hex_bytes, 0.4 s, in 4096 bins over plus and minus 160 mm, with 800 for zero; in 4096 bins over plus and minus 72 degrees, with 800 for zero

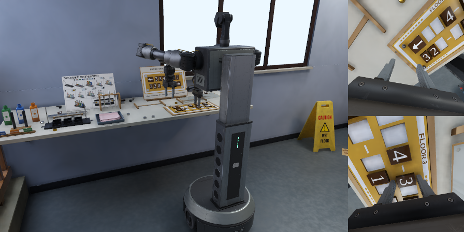R 197 621 2035, 0 100 0, -37 0 93, 56. L -38 523 1948, 0 100 0, 82 0 -57, 57. Base. Camera 646, 0 34 94, 100 1 0

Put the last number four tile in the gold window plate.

6E97E86717FD7FF8686E18008008008008008007C1800800800
